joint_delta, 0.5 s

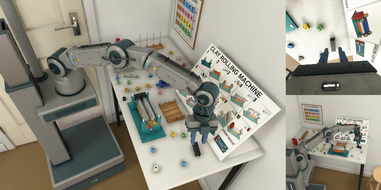R joints 52 61 -14 42 2 71 -126, 430 -622 61, -8 -18 -98, 92 -38 0, 33. Torso joints 430. Camera 25 -932 796, 32 62 -72, 89 -46 0

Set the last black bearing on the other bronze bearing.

R499500500506500493502500
